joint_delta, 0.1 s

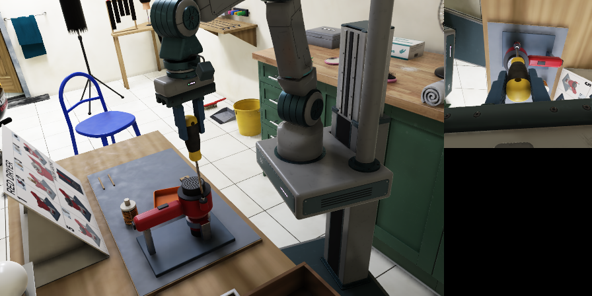R joints -31 11 6 89 -2 80 104, 433 274 328, 0 0 -100, 92 40 0, 32. Torso joints 481. Base. Camera 514 949 647, -18 -86 -48, -96 25 -9

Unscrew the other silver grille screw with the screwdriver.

R527508535497492499193491 B500500500
